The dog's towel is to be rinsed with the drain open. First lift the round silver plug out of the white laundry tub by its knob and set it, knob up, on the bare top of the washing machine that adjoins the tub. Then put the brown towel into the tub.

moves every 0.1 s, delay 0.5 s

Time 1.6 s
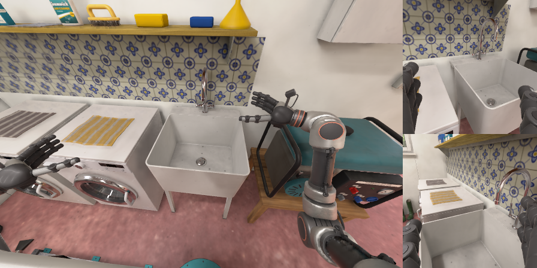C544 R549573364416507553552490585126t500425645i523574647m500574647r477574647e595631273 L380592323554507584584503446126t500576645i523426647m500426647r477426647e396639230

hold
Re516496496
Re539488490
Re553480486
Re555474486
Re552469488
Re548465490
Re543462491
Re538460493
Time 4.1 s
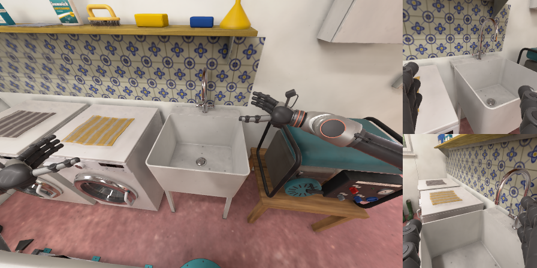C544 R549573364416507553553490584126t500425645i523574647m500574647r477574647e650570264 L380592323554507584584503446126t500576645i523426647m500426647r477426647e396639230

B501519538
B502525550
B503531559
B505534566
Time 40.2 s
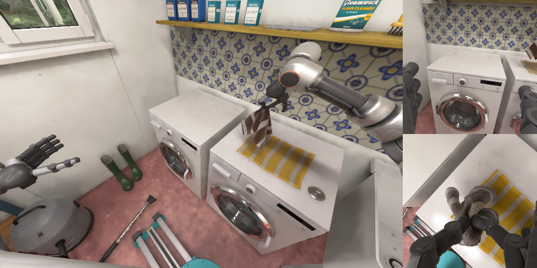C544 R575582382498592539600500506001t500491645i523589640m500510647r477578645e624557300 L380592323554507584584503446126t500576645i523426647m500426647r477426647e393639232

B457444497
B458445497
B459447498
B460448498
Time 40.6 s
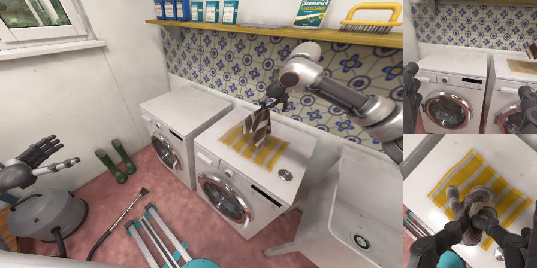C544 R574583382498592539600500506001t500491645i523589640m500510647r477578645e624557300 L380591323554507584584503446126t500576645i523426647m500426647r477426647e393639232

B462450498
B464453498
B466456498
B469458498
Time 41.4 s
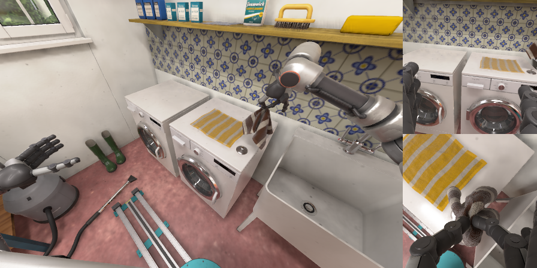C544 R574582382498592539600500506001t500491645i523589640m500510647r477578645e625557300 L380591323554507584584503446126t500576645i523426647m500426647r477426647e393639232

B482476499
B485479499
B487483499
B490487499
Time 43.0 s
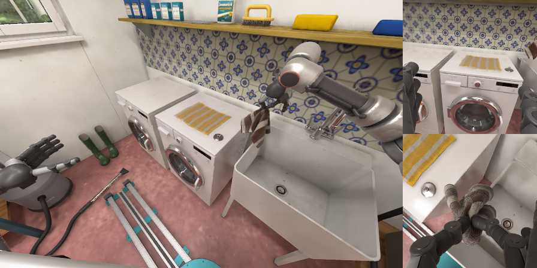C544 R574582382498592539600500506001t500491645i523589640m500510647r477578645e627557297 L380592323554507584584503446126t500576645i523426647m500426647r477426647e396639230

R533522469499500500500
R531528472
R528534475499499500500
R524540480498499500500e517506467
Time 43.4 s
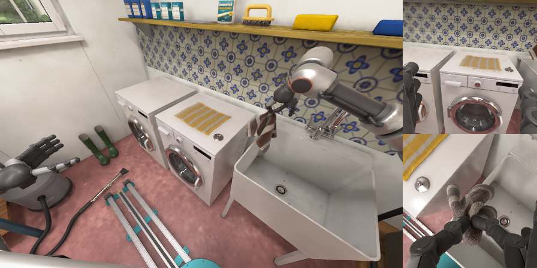C544 R584585373498592539600500506001t500491645i523589640m500510647r477578645e637560287 L380592323554507584584503446126t500576645i523426647m500426647r477426647e396639230

R519545485
R514548491
R510550495
R507551499499500500500
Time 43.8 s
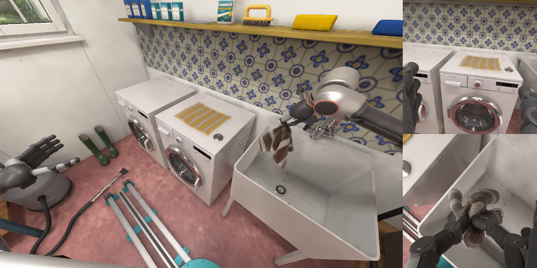C544 R596595362498592539600500506001t500491645i523589640m500510647r477578645e646563275 L380592323554507584584503446126t500576645i523426647m500426647r477426647e396639230

R504551501
R502551503
R502551503500499500500e495516502
R502552502e494517503
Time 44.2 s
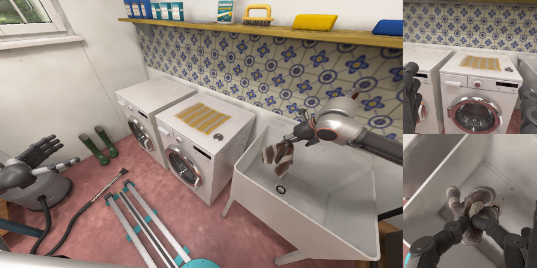C544 R604616356498593537600500507001t500491645i523589640m500510647r477578645e651567263 L380591323554507584584503446126t500576645i523426647m500426647r477426647e396639230

R502551503500500500500e493519504
R503551503e492520504
R503551503e490521505
R503551503500500500500e488523506
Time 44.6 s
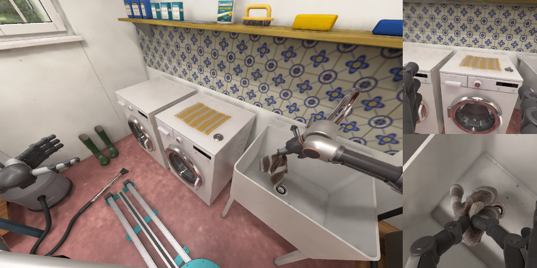C544 R605638357497593536600500507001t500491645i523589640m500510647r477578645e650575262 L380591323554507584584503446126t500576645i523426647m500426647r477426647e396639230

R502551503e487523507
R502550502e486523507
R502548502e485522507
R502544502
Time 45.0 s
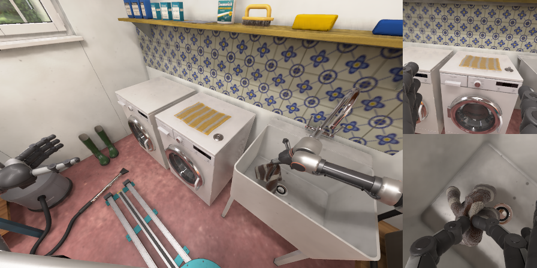C544 R607661358497594535600500508001t500491645i523589640m500510647r477578645e647583264 L380591323554507584584503446126t500576645i523426647m500426647r477426647e396639230

R502539503500500499500
R502537502
R502535502
R501529502
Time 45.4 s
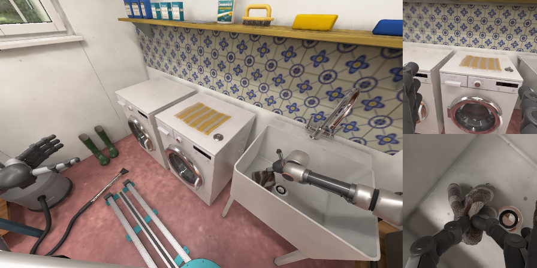C544 R608684359497594534600501508001t500491645i523589640m500510647r477578645e641593266 L380591323554507584584503446126t500576645i523426647m500426647r477426647e396639230

R501520501
R501510500
hold
hold
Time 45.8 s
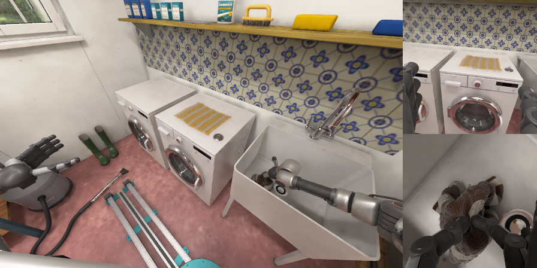C544 R609702360497594534600500509001t500491645i523589640m500510647r477578645e634602270 L380592323554507584584503446126t500576645i523426647m500426647r477426647e396639230

hold
hold
Rt500528482i500501499m500458470r500502499
Rt500506494i500506496m500482489r500511494
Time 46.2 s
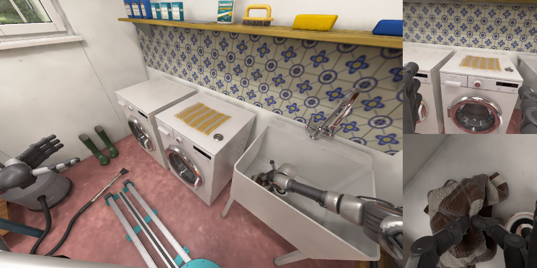C544 R609709360497594534600500508001t500491645i523589640m500510647r477578645e629607271 L380592323554507584584503446126t500576645i523426647m500426647r477426647e396639230

Rt500479500i500507495m500515499r500518489
Rt500470500i500512491m500528500r500516490
Rt500467500i500510492m500533500r500513491
Rt500478500m500522501r500510492
Rt500491500m500508500
hold
R500495499m500499500
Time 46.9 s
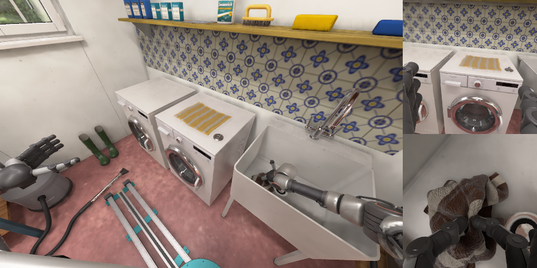C544 R609709360497594534600500508010t500484644i523594636m500513645r477590639e629607271 L380592323554507584584503446126t500576645i523426647m500426647r477426647e396639230

R499487497m500499500e510490498
R498476495
R498465492
R498457490
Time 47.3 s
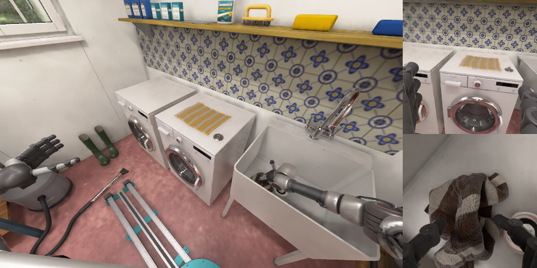C544 R609709360497594534600500508062t500459645i523602629m500539647r477602630e629607271 L380592323554507584584503446126t500576645i523426647m500426647r477426647e396639230

R498453489
R497451489e521473487
R497450489e519472488
R497450489e517474488
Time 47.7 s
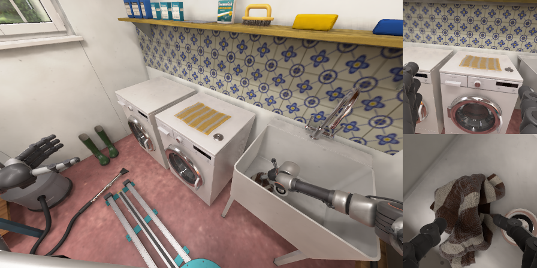C544 R608699358498594535600499508061t500460645i523603629m500539647r477602629e635601268 L380591323554507584584503446126t500576645i523426647m500426647r477426647e396639230

R497451488e515475488
R497451488
R497450489
R497453490
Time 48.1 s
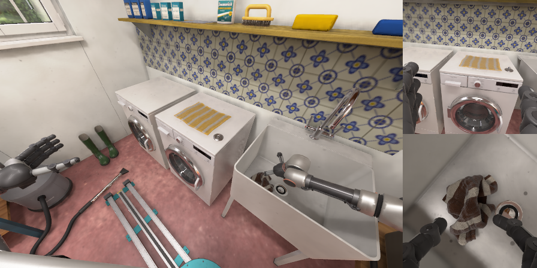C544 R607680354498594535600499508061t500460645i523603629m500538647r477602629e642594263 L380591323554507584584503446126t500576645i523426647m500426647r477426647e396639230

R498457491
R498465492
R498475494
R499485497
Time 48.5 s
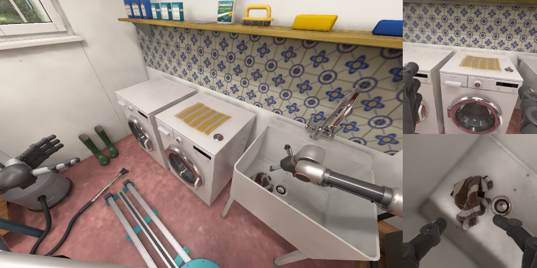C544 R606658349498594535600499508061t500460645i523603629m500538647r477602629e649583258 L380592323554507584584503446126t500576645i523426647m500426647r477426647e396639230

R500494500
hold
hold
hold
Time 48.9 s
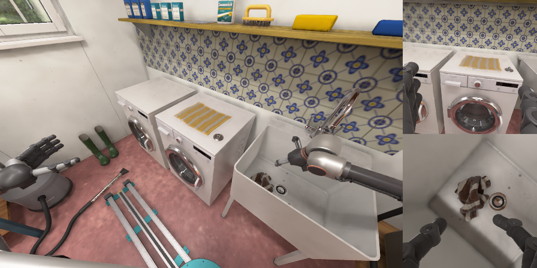C544 R605640344498594535600499508061t500460645i523603629m500538647r477602629e653574253 L380592323554507584584503446126t500576645i523426647m500426647r477426647e396639230

hold
hold
hold
hold
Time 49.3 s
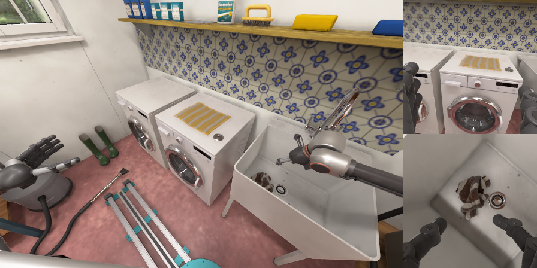C544 R605638344497594534600500508061t500460645i523603629m500538647r477602629e653574253 L380592323554507584584503446126t500576645i523426647m500426647r477426647e396639230

hold
hold
hold
hold
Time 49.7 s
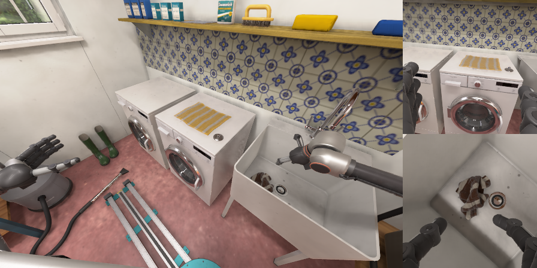C544 R605638344497594534600500508061t500460645i523603629m500538647r477602629e653574253 L380592323554507584584503446126t500576645i523426647m500426647r477426647e396639230

hold
hold
hold
hold
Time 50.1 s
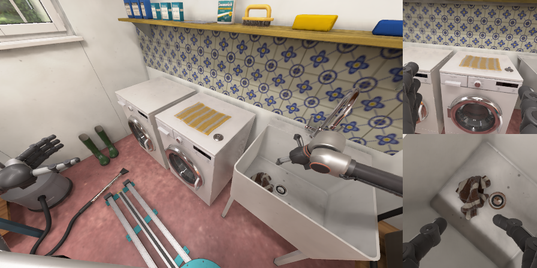C544 R605638344497594534600500508061t500460645i523603629m500538647r477602629e653574253 L380592323554507584584503446126t500576645i523426647m500426647r477426647e396639230

done
